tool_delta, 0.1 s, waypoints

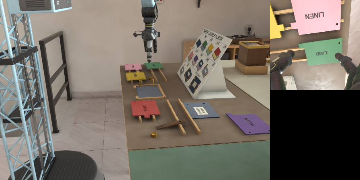R 82 362 1632, 0 100 0, 11 0 99, 115, tips 0 -70 176, 30 125 157, 0 68 178, -30 119 162. Camera 448, -1 34 94, 100 3 0

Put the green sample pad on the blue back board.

R491513500500500555504t500498500i500500501m500501500r500506494
